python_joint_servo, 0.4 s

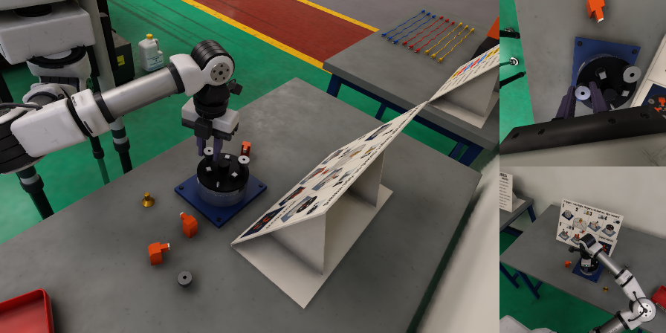R joints 39 107 -69 107 -66 104 -40, 648 137 944, 0 1 -100, 91 42 0, 26. Torso joints 466. Base. Camera 1065 -232 1467, -44 55 -71, 70 70 12
arm.servo_j([0.683, 1.873, -1.196, 1.875, -1.158, 1.812, -0.704])
arm.gripper.move(0.026)
torso.move(0.466)
base.move(0.000, 0.000, 0.000)

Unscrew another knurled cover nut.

arm.servo_j([0.678, 1.872, -1.196, 1.875, -1.165, 1.819, -1.691])
arm.gripper.move(0.014)
